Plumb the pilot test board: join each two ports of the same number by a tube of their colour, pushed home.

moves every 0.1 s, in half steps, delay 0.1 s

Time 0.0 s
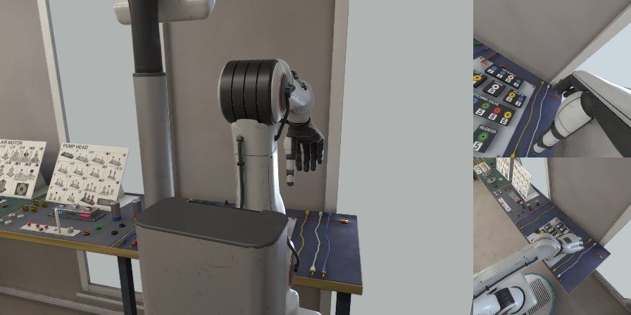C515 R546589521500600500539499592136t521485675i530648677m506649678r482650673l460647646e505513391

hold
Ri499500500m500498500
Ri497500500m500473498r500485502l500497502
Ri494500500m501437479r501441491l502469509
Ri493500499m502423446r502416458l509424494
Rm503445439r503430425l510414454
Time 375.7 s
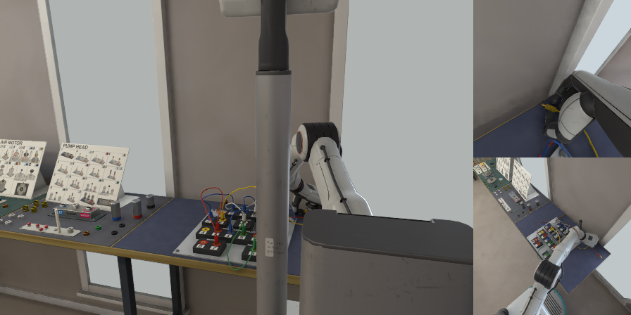C515 R572659596496595532596495526011t525544654i525590656m509562606r486557594l470555584e550552471

hold
R502498498
Rt500501500i500497500
R502500498t500504500i500495500
R502502498i500495500
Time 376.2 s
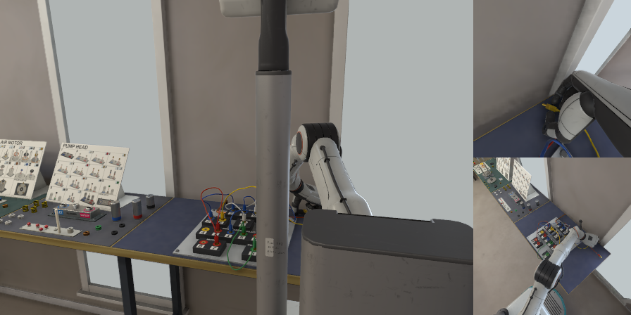C515 R572660596496594533596495526010t525544654i525589657m509562605r486557594l470555584e550552471

Rt500504500i501495500
Ri501495500
Rt499503500i500495500
Rt499503500i500495500
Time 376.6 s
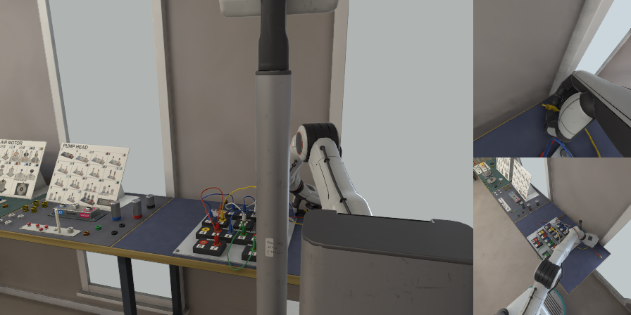C515 R571660596496594533596495526003t525548654i526582657m509562605r486557594l470555584e550553471

Rt499504500i500495500
Rt500504500i500500499
Rt500504499i501495498m499500499
Rt500504498m500500498r500500498l500500499
Ri501495498m500500497l500500498
Rr500500497
Rl501501498
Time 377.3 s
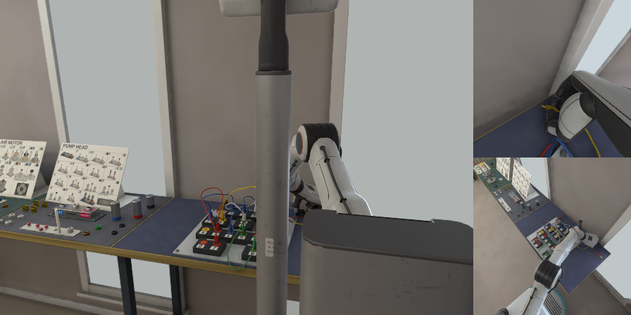C515 R572660596496594533596495526000t525550654i526579657m509562603r486557592l469555583e550553471

Rm500499499
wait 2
R501484494500500498500
R499466488499498496500m500500499
R494440483496496493500i500496499r500501499
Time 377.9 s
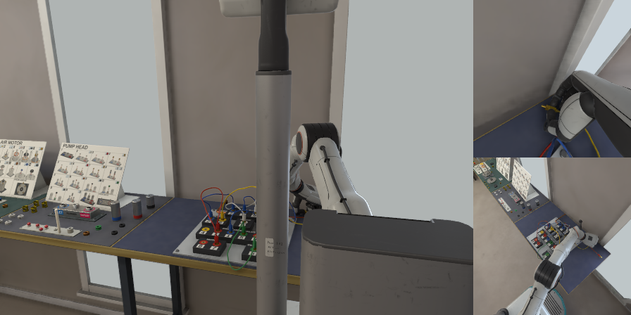C515 R572659595497595532596494526000t524550654i526578656m509561602r486557590l470556582e550552471

R490422480496494489500t501504498i501495498m500500498r500501498l500500499
R481404477492492483500t501505498m500501497r500501497l500500497
R474398473490490480500t500506498i501494497m500500496r500501496l500501497
R467396470487488476500t500507498i501493497m500501496l501501497
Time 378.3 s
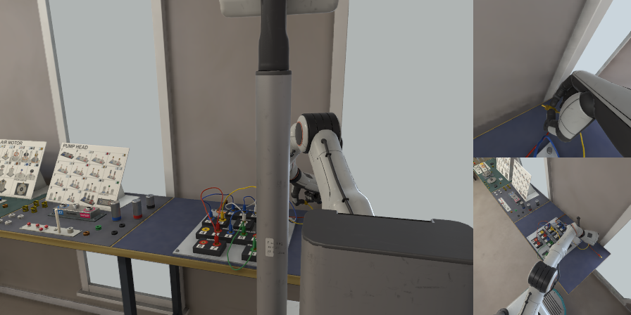C515 R570644591503596529594487531000t525550654i526578657m509562600r486558589l470556580e548544464

R463400469487488476500t500507497r500501498
R456402468487488476500t501508497i502492496
R452404467487488476500i502491495
R443408465485486477500t501510496i502490495r500500499
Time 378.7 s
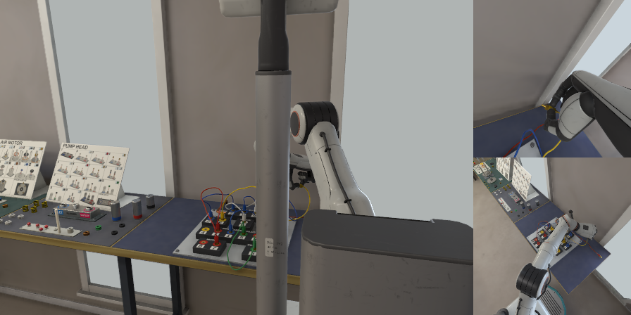C515 R562622585518596522588474540000t525551655i526578657m509563596r486559586l470558577e544536457

R437414464483484477500m500500499l500500499
R427420464481484477500t500511495i501489494r499500498
R420430462481484477500
R414438461479482478500
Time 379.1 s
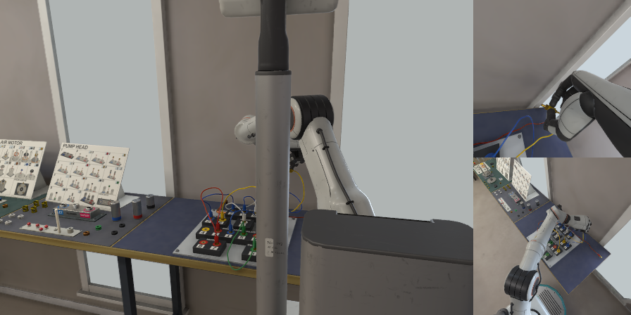C515 R550604577532594514577466553000t525551655i527577657m509563595r486559585l469558577e538533450

R410448460479480480500t502512494i503487492m500500498r500501499l501500499
R404458461479480480500
R399466460477480480500t502514494i503486492m500500498r500501498l500501498
R397474459477480480500
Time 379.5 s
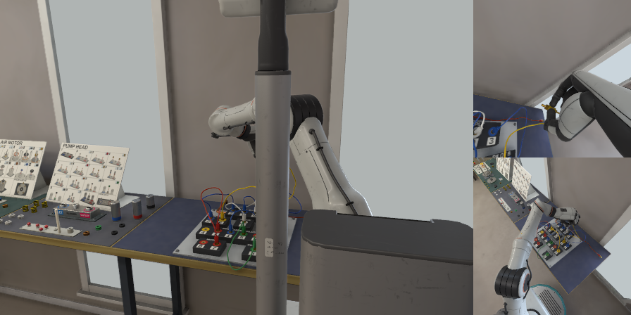C515 R531592569545589506563463568000t525551655i527577657m510563593r486559584l470558576e531532447

R398482460480480482500t501515493i502485491m500500498r500501498
R396492461479478480500
R392500462479478480500
R392506464482478481500t502516492i498484490m500501499r500501498l501500499
